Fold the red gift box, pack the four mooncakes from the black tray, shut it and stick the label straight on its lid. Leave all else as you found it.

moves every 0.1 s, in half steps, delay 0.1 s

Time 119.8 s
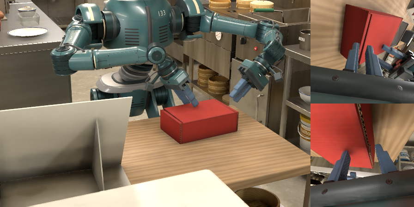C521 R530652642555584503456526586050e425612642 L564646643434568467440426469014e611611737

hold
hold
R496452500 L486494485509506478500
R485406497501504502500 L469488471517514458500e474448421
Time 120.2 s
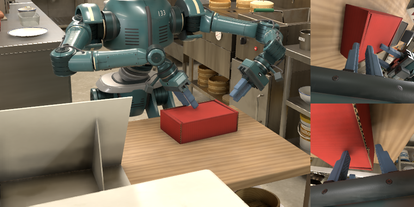C521 R530652642555584503456526586049e425613642 L564646643436569468438428468014e611610737

R451412482505524497500 L462482465519518450500
R415448474512548496497 L466482468518516448500
R392470468515562495500 L468482467518516448500
R381480464515566495500 L469480466518516448500
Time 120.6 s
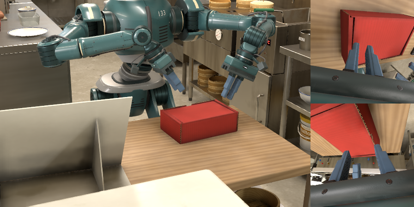C521 R517636638556583493480522596046e415605643 L556642636464592485413461470014e603599718

R375486462517568494500e387486546 L467478465518516448500
R374488463517568494497 L470478468518514452500
R374486463515568495500 L484486481510510470500
R375488465515568495500 L495496496502504490500
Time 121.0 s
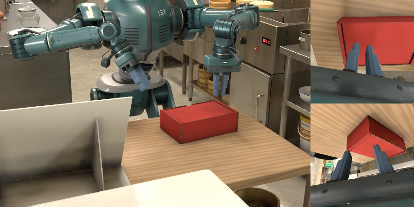C521 R488632630552581474532509594043e390603653 L549638629499600501402499478014e583588699

R375488465515568495500
R372490464515568495496
R372494464516566492500
R373498466518562486500 L500502500
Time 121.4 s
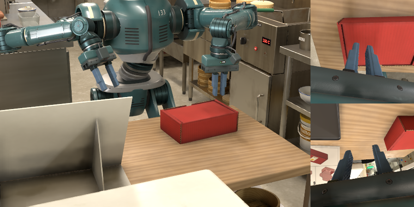C521 R460629622539583460575496566039e372601669 L549637629501600500402501479014e581587698

R378500468516556474500
R380504467514550461497e445492609
R380510467513546455500e455496610
R380510467510546454500e469498599
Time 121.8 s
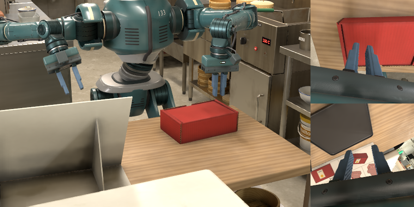C521 R432630615540579454591470528036e359599690 L549638629500600500402501479014e581587698

R377512466510548453500
R377512466512548453497
R377514466512546453500
R377514466510546454500e496512531
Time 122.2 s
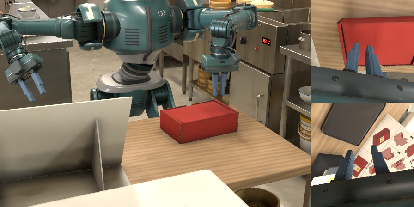C521 R405633608549567443577437492033e354599709 L549638629500600500402500479014e581587698

R375512465510548454500e497518520
R375512465512548453496e499514507
R375514465512548453500e502512495
R383512468510544459500e502512490
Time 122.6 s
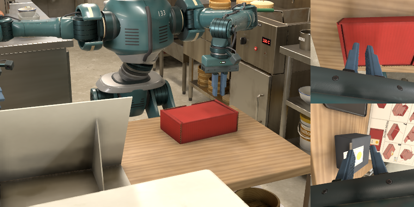C521 R377636601548554431541417463029e354601714 L549638629500600500402500479014e581587698

R427508481507526474500e502510490
R478504493503508492500
R499500498500502500500
hold
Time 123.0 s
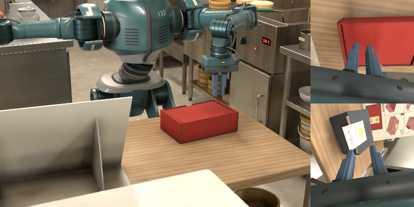C521 R364637597544550425521413455029e354604712 L549638629500600500402500479014e581587698

R503502501497500499500
R506516504486500494500
R509528509474500489500
R508534512469500487500
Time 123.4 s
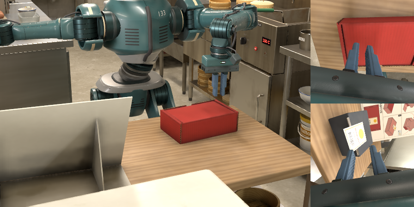C521 R365639598546543422518410461029e354605713 L549638629500600500402500479014e581587698

R509536509469500487500
R510536502468500485500
R512532494470500486496
R518524482477500489500
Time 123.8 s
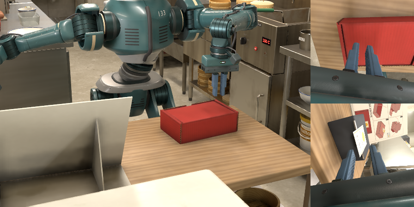C521 R367647599549517414507401485029e356620718 L549638629500600500402501479014e581587698

R518516473483500493490
R516508469491500496500
R513502473e509514478
R510500484
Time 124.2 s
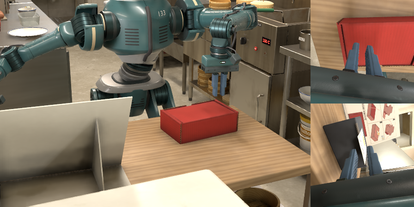C521 R371650593550505413502400496019e360631713 L549638629501600500402501479014e581587698

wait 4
R500500500500500500480
hold
hold
hold
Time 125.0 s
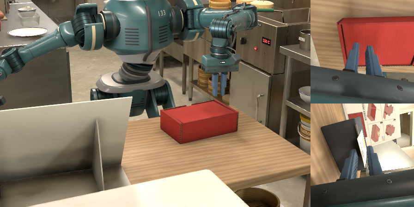C521 R372651592549505413502400495019e360632711 L549638629500600500402501479014e581587698

hold
hold
hold
hold
